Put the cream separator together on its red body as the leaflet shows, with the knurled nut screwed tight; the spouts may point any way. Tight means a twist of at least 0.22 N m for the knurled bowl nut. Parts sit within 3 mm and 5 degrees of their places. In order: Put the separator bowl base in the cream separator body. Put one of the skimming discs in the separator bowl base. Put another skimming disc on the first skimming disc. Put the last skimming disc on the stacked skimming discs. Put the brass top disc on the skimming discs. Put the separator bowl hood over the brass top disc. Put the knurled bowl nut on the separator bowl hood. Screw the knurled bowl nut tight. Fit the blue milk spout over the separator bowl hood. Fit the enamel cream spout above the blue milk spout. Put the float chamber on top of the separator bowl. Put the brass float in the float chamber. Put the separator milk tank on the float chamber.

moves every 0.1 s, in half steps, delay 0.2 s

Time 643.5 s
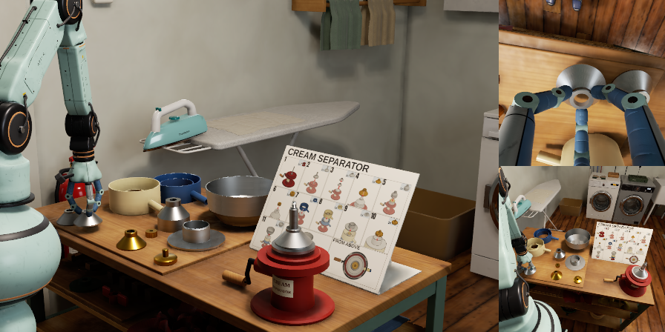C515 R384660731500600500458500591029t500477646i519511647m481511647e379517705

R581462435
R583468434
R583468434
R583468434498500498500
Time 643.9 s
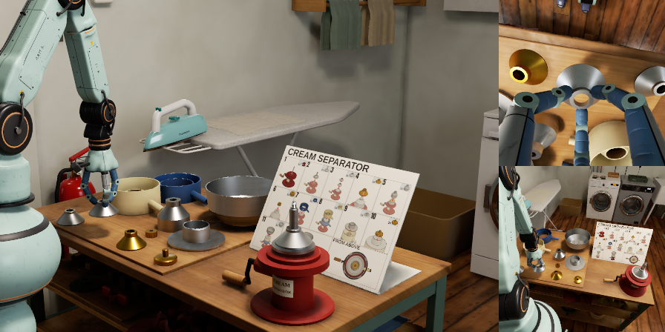C515 R399650718499600501458499591029t500477646i519511647m481511647e385507691

R581470433
R583468432
R583468432
R583468432
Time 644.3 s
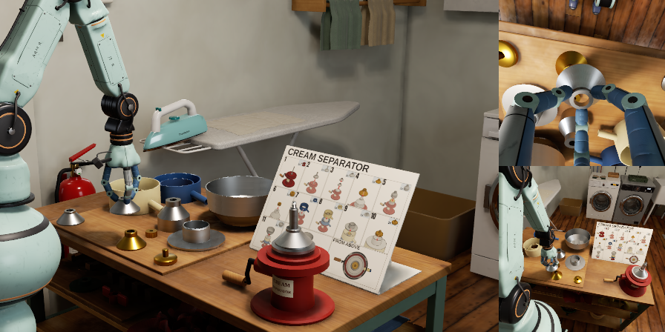C515 R417643703499600501458499591029t500477646i519511647m481511647e391502678

R583468432
R583470434
R585470434
R583468432
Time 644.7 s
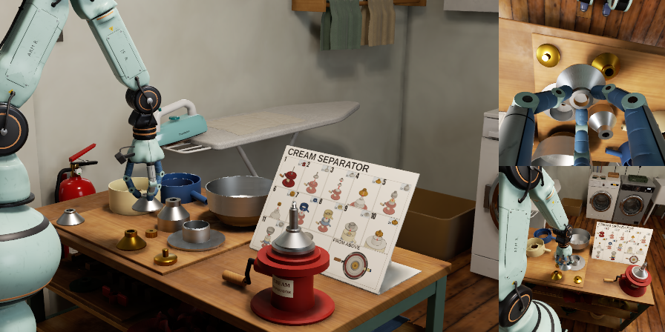C515 R434636688499600501458498591029t500477646i519511647m481511647e394500667

R583468432
R583470434
R583468434
R583468434
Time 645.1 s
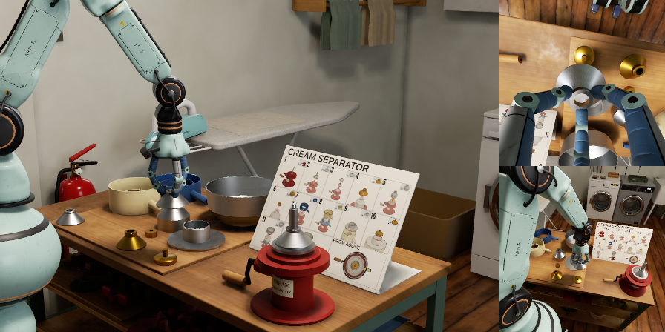C515 R452629673499600501458498591029t500477646i519511647m481511647e398500659

R581470433
R581470431496500499500
R581470433
R581468435
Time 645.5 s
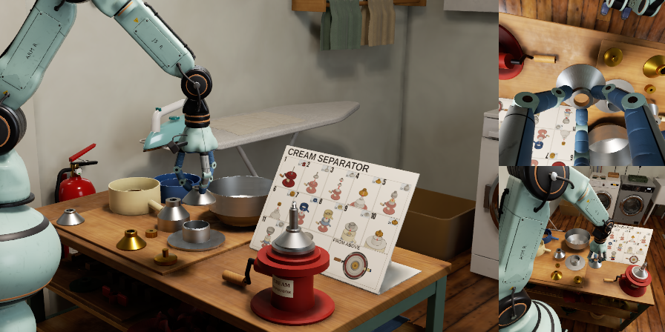C515 R470622658499600501458499591029t500477646i519511647m481511647e404502653

R581468433
R581468433
R581468433
R581470433
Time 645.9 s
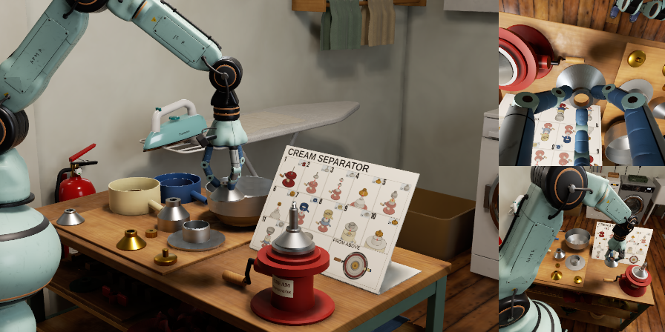C515 R488615644499600500458499591029t500477646i519511647m481511647e413507647

R579472435
R581470433
R581472433
R574482438m512495495
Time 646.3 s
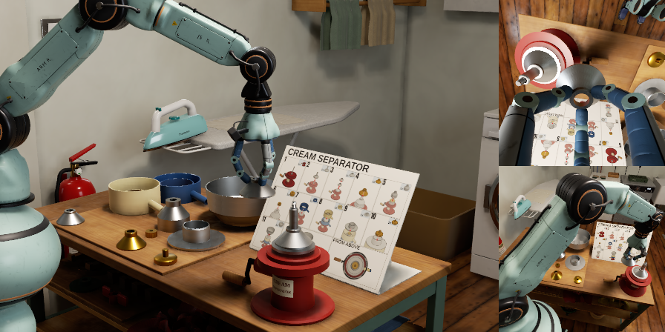C515 R506608629499600500458499591029t500477646i519511647m481511647e423516640

R565490447
R546502462
R527512480
hold
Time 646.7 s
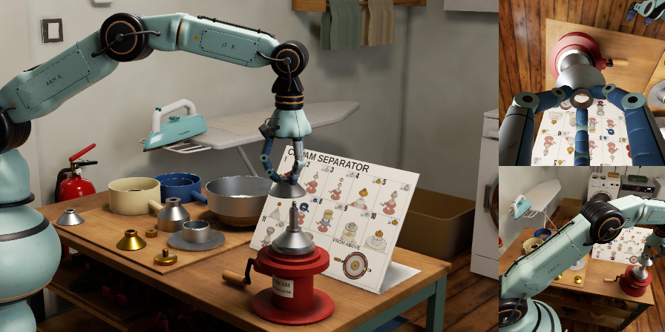C515 R521604616499600500458499591029t500477646i519511647m481511647e436531632

R502502498
hold
hold
R502518502
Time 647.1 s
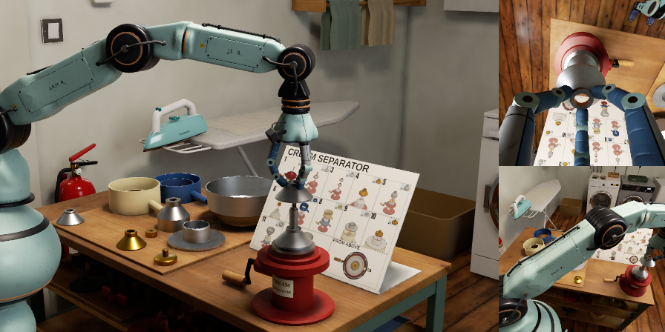C515 R523605614499600500458500591029t500477646i519511647m481511647e439537630

R501538504502500502500
R500550502
R500552500
R500544500
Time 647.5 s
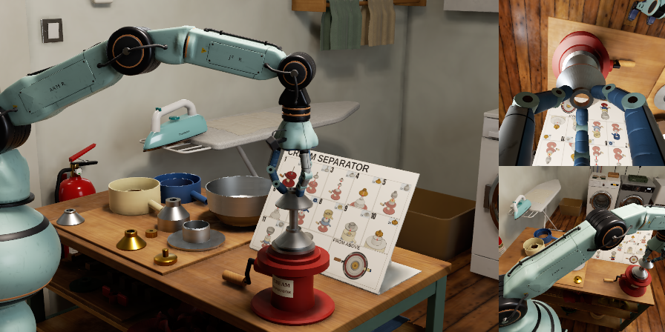C515 R523611615498600501458499591029t500477646i519511647m481511647e439538630

R500536500
R500542500
R500552500
R500546500i488494495m512493494
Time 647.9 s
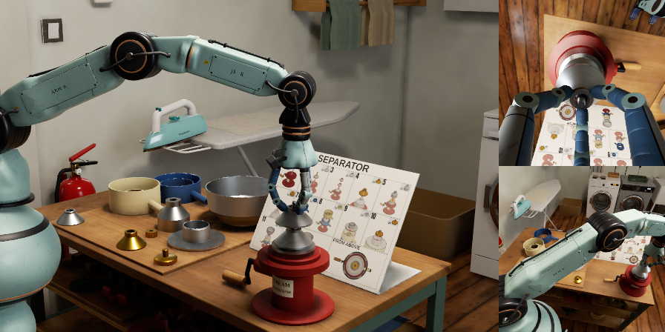C515 R523621614498600501458499591029t500477646i519511647m481511647e441541630

R500530500
R498516502
hold
R500504500
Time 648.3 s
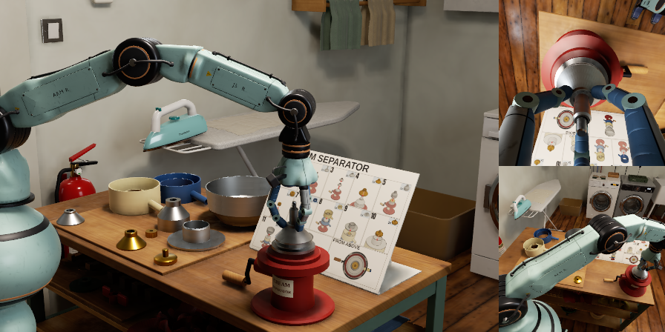C515 R523629615498600501458499591029t500477646i519511647m481511646e442544630

hold
R500504500500500502500t500506497i491496496m509496496
Rt500502499i497499499m503498499
Rt500499500i501500500m499500500
Rt500497500i503502500m497502500
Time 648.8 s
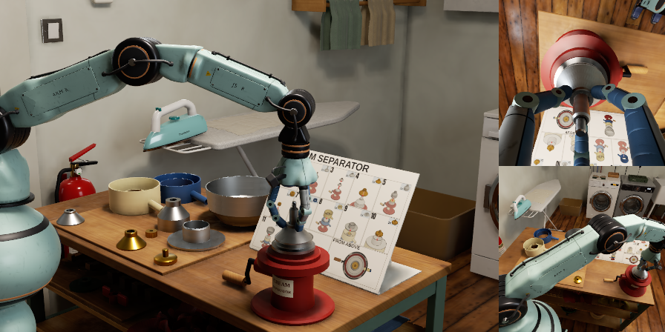C515 R523629615498600501458498591029t500477646i519511647m481511646e442544630

Rt500495500i504503500m496503500
Rt500485500i513508500m487508500
Rt500486500i511506500
Rt500492500m492505500
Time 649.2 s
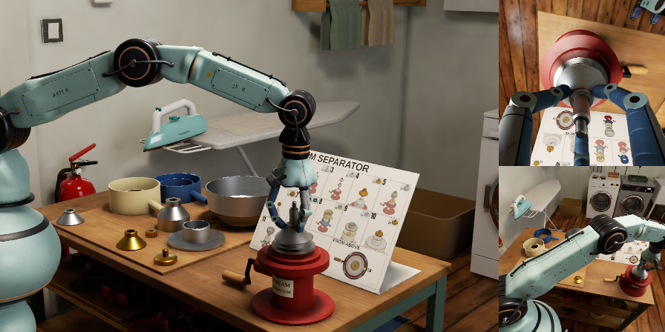C515 R523630615498600501458498591035t500474646i522513647m478512646e442545630

Rt500499500i503501500
Rt500502500
hold
hold
R500496500
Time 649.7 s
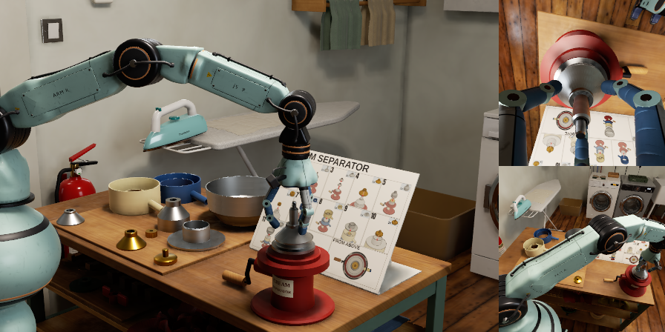C515 R523630615498600501458498591059t500463647i532519647m468519647e442545630

R500476500
R500452500
R495426503
R488412510
R463434531
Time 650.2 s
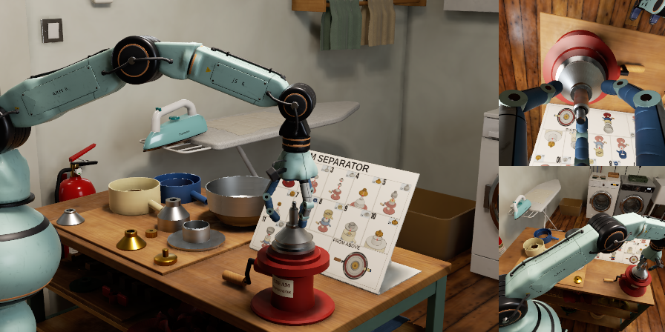C515 R523624615498600501458498591059t500463647i532519647m468519647e441542630

R437470553500500500500
R423496565
R419514567
R419522567
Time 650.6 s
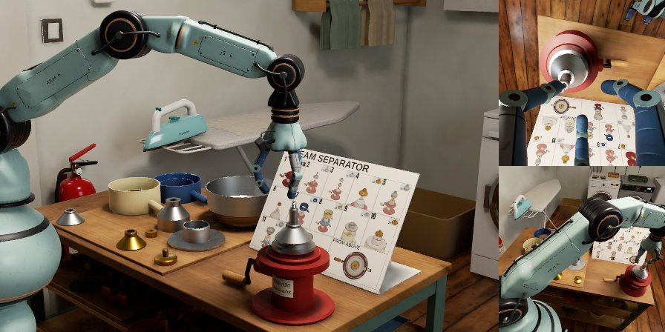C515 R515611621498600501458499591059t500463647i532519647m468519647e433528635

R421524567
R421526567
R421526567
R421526567
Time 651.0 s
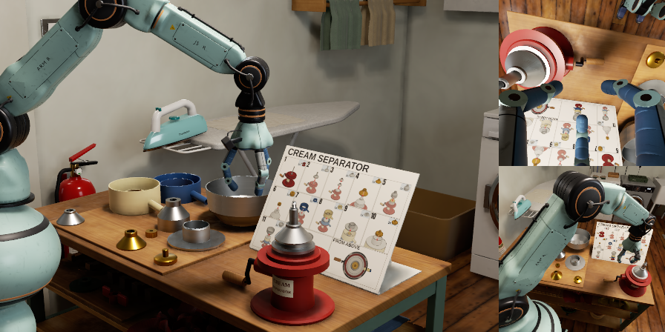C515 R498615636499600500458499591059t500463647i532519647m468519647e421514643

R421526567
R421526567
R421526567
R421526565
